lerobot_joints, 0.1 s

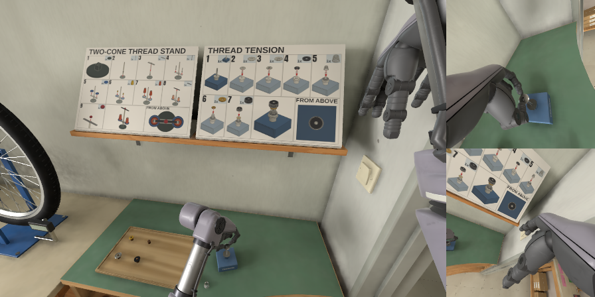R joints 119 -20 32 -3 -114 18, 592 -59 611, 0 0 -100, 100 0 0, 96, tips 15 -12 123, 26 105 124, 5 106 125, -16 106 122, -40 102 103. L joints 43 1 84 17 -92 -21, 659 226 82, 0 -1 -100, -89 46 0, 8, tips 16 -30 108, 22 -61 109, 5 -45 64, -12 -42 57, -28 -39 52. Torso joints 561. Base. Head 25 25. Camera 243 40 688, 82 39 -43, 43 -90 0
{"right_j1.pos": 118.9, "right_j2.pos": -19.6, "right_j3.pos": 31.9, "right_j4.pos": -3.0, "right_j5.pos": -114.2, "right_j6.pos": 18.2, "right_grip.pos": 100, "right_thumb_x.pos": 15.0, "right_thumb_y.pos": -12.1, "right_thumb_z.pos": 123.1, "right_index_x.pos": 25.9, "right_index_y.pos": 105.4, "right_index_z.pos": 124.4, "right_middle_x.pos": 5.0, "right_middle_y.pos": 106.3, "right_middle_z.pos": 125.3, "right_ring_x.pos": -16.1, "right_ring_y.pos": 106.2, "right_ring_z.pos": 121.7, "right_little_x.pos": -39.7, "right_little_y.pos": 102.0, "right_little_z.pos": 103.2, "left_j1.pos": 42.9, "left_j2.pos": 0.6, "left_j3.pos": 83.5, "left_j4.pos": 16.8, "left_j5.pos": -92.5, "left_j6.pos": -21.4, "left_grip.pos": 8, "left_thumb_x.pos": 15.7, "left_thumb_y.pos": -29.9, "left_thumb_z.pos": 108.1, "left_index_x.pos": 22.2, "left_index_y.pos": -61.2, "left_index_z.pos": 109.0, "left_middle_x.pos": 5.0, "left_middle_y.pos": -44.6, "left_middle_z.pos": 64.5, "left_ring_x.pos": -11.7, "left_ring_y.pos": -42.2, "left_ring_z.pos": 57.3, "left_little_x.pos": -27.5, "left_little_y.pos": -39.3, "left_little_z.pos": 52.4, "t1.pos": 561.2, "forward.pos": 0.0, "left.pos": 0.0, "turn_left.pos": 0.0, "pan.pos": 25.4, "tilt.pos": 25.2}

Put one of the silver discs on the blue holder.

{"right_j1.pos": 118.9, "right_j2.pos": -19.6, "right_j3.pos": 32.0, "right_j4.pos": -3.0, "right_j5.pos": -114.3, "right_j6.pos": 18.2, "right_grip.pos": 100, "right_thumb_x.pos": 15.0, "right_thumb_y.pos": -12.0, "right_thumb_z.pos": 123.1, "right_index_x.pos": 25.9, "right_index_y.pos": 105.4, "right_index_z.pos": 124.4, "right_middle_x.pos": 5.0, "right_middle_y.pos": 106.3, "right_middle_z.pos": 125.3, "right_ring_x.pos": -16.1, "right_ring_y.pos": 106.2, "right_ring_z.pos": 121.8, "right_little_x.pos": -39.7, "right_little_y.pos": 102.0, "right_little_z.pos": 103.2, "left_j1.pos": 42.4, "left_j2.pos": 0.6, "left_j3.pos": 83.3, "left_j4.pos": 16.8, "left_j5.pos": -91.9, "left_j6.pos": -21.6, "left_grip.pos": 0, "left_thumb_x.pos": 16.4, "left_thumb_y.pos": -33.6, "left_thumb_z.pos": 106.7, "left_index_x.pos": 22.2, "left_index_y.pos": -57.3, "left_index_z.pos": 107.1, "left_middle_x.pos": 5.0, "left_middle_y.pos": -44.6, "left_middle_z.pos": 64.4, "left_ring_x.pos": -11.5, "left_ring_y.pos": -42.3, "left_ring_z.pos": 57.3, "left_little_x.pos": -27.3, "left_little_y.pos": -39.4, "left_little_z.pos": 52.3, "t1.pos": 561.2, "forward.pos": 0.1, "left.pos": 0.0, "turn_left.pos": 0.0, "pan.pos": 25.4, "tilt.pos": 25.2}
